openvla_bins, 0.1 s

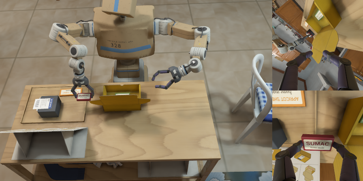R -319 34 1475, 3 77 64, 100 -1 -3, 78, tips 0 -48 146, 0 47 147. L 111 -45 1363, -88 38 26, 43 90 13, 28, tips 0 23 146, 0 -22 147. Base. Camera 2163, -4 -59 -81

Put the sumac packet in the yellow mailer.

147 126 128 127 127 127 128 128 128 128 128 128 128 128 128 128 128 128 128 57 128 128 128 128 128 128 128 128 128
